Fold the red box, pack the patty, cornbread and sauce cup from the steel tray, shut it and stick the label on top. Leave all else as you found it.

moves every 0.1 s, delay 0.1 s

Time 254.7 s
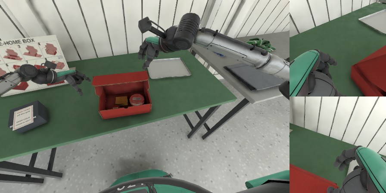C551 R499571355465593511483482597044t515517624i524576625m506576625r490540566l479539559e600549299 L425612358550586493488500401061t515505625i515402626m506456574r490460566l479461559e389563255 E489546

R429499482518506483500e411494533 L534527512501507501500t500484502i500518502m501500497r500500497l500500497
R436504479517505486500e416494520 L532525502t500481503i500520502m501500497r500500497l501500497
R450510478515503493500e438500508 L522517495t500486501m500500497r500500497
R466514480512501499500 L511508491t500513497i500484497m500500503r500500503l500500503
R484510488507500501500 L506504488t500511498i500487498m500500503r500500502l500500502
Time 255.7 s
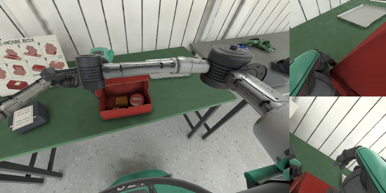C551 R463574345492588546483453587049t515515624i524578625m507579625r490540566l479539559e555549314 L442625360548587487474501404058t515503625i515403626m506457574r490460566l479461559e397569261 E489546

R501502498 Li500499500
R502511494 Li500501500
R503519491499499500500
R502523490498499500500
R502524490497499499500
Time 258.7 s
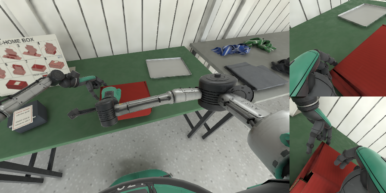C551 R465613333493595530482469593065t515503625i524583627m506582626r490540566l479539559e557567308 L442625360548587488474501403059t515505624i516404626m506457574r490460566l479461560e398569261 E489546

Ri500507499m500509499 L500500499
R500499500t500502500i500502499m500502499
R502496495503500501500i500501500m500498500
R504492488508500501500t500501500i500501500m500501500
R505490483511500502500t500499500
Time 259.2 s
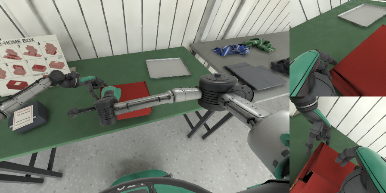C551 R465612332492594532482467593071t515503625i524591626m506588625r490540566l479539559e557567308 L442625360548587487474500403060t515505624i515402625m506457574r490460566l479461560e398569261 E489546

R505490482511500502500t500497500i500502500m500504500e498498500
R506492483511500501500t500497500i500503500m500504500
R505493485511500501500t500497500
R505495485511500502500t500496500i500503500m500504500
R504497484512500502500i500503500
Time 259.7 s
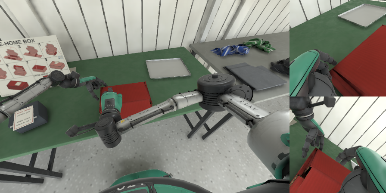C551 R467607324489586550483449584079t515500625i524594626m506594625r490540566l479539559e556568308 L442626360548587487474500403060t515505624i515402625m506457574r490460566l479461560e398569262 E489546

R505502482514500502500t500496500i500504500m500504500
R505506481515501502500
R504511482515501503500t500496500i500504500m500505500e491520489
R503517485515501503500e495527485
R502527490515500503500e499532480
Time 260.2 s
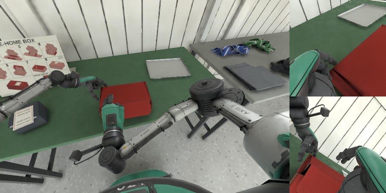C551 R469609316486570570486428568091t515494625i524600626m506600626r490540566l479539559e552576303 L442625360548587487474500403060t515505624i515402625m506457574r490460566l479461560e398569262 E489546

R501534496514500503500e501533477
R499528505509500502500e505525480
R497516514e508515487
R496506521e509508493
R496501521e509507495
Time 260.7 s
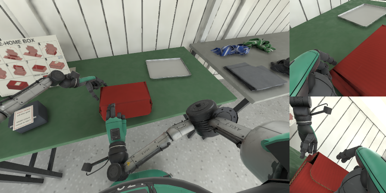C551 R469621318484557581489418556093t515493625i524601626m506601625r490540566l479539559e554587295 L442625360548587487474501403060t515505624i515402625m506457574r490460566l479461560e398569262 E489546

R498491516e510504497
R499479508e508499501
R500473503
R500472502
R499473502
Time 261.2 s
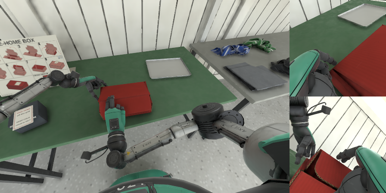C551 R468613324484557580489418556093t515493625i524601626m506601625r490540566l479539559e558586296 L442625360548587487474500403060t515505624i515402625m506457574r490460566l479461560e397569262 E489546

R499473502
R500473503e501490508
R500473504501500500500e501489509
R499473506e501489508
R499474507e501490507
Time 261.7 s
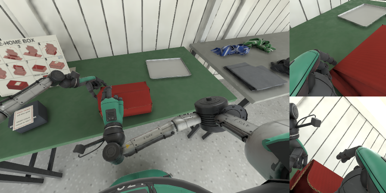C551 R467599325484557581489418556094t515493624i524601626m506601625r490540566l479539559e558581300 L442625360548587487474500403060t515505624i515402625m506457574r490460566l479461560e397569262 E489546

R498474508e501490507
R498475510e500490507
R498475511e500490507
R498475512e500490507
R497476513e500490507
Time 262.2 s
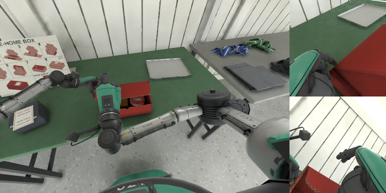C551 R466586330484557581489418556094t515492624i524601626m506601625r490540566l479539559e559576303 L442625360548587487474500403060t515505624i515402625m506457574r490460566l479461560e398569262 E489546

R497478512e500490506 L500499500
R500487501
R503497487
R505501480499500500500
R504499481498500500500t500501500i500499500m500498500
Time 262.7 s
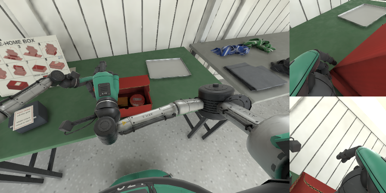C551 R466579330484557581489418556094t515493624i524601626m506601625r490540566l479539559e558575304 L442625360548587487474500403060t515505624i515402625m506457574r490460566l479461560e398569262 E489546

R502494488495500499500t500502500m500499500e498506497
R501488495492500498500t500508502i500497501m500496500r500501498l500500499
R500485501489500498500t500503500i500497500r500501500l500500501
R499484503489500498500t500503500m500495500
R499485505489499498500t500499499m500495500r500500501
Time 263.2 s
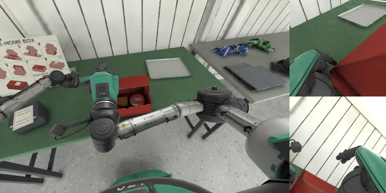C551 R467575327486567572487426566084t515498626i524597626m506598625r490541566l478539559e556576304 L442625360548587487474500403060t515505624i515402625m506457574r490460566l479461560e397569262 E489546

R499486507489500498500t500501499i500498499m500495500
R498489510489500498500t500502500i500497500m500496500
R497492513489500497500t500503500i500496500m500495500
R497495515490500497500t500504500i500496500
R497497516490500498500e497494503
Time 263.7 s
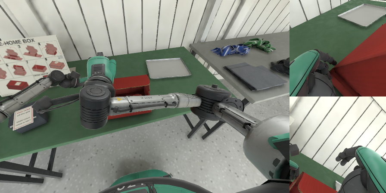C551 R466570331489581557484442580076t515500625i524593626m506590625r490541566l478539560e553574304 L442625360548587487474500403060t515505624i515402625m506457574r490460566l479461560e397569262 E489546

R498498510t500503500i500496500e499495503
R500499504498500500500t499500500i501500500m500499500
Rt500507500i500497500m500496499r500500499l501500498
Rt500502500i500499500m500500499r500499500l501500500
Rt500505500i499497500m500497500r500500499l500500499
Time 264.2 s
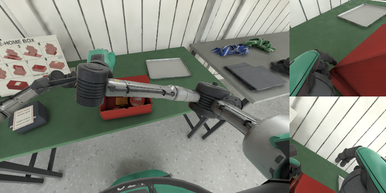C551 R466569334490585551483448584067t515506625i524589626m506587625r490541566l479539559e553573305 L442625360548587487474500403060t515505624i515402625m506457574r490460566l479461560e397569262 E489546

R499503502499500500500t500501500i500498500m500500501r500500501l500500501 L500500498
R498507505t500504500m500497500r500500499l500501500 L501500497
R498510507498500500500t500499500r500500501 L501500496
R499510507t500503500i500496500m500496500 L501499496
R499509507498500500500
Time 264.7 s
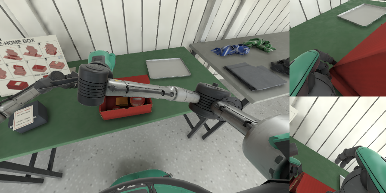C551 R465573336490586549483450585062t515509625i524587626m506584625r490540566l479540559e553574304 L442625359548587487474500403060t515505624i515402625m506457574r490460566l479461560e397569260 E489546

R499509507498500499500i500496500m500495501l500499500 L500500499
R499510506t500503500i500496500
R499511504498499500500t500503500i500496500m500498500
R500517501497500500500t500499500i500500499m500499500
R500524498496500499500t500505499i500498500m500497499r500500499
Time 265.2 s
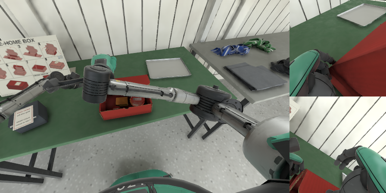C551 R465578339490588546482453586052t515513625i524580626m506579626r490540567l479539559e554576303 L442625358548587487474500403060t515505624i515402625m506457574r490460566l479461560e396569260 E489546

R500527497496500499500t500501500i500499500m500500499
R501526498496500499500t500504499i500497500m500498499e505506496
R501524499497500499500t500500501i500499500m500502500
R500523500497500499500t500501500
R499523502496500499500i500501500
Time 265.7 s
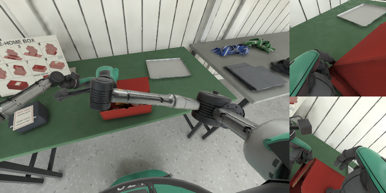C551 R465592338492591540482459589049t515514625i524578625m506578625r490540566l479539559e556580301 L442625358548587487474501403060t515505624i515402625m506457574r490460566l479461560e396569260 E489546

R499523504496500500500t500503499i500498500m500498500
R499522505497500500500t500504500m500499500
R499522504500500500500t501510499i500495500m500496500r500500498l500501499
R500520500507500501500t501513498i500495499m500495499r500500497l501500497
R501517497513500503500t501508499i500497500m500498500e509506495
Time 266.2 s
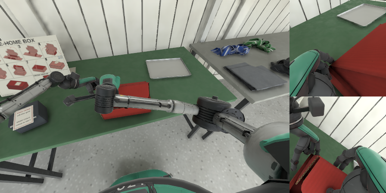C551 R464603339492593537482462591046t515515624i524576625m506577625r490540565l479539559e557584298 L442625358548587488474501403061t515505624i515400625m506457574r490460566l479461560e396569260 E489546

R502511496511500503500r500500497l500500498 Li501503501
R501506499t500505500r499501498
Rt500507500i500496500m500498500l500501499 Li501504502
Rm500497500r500501498l500501498
Rr500501498 Li501505501
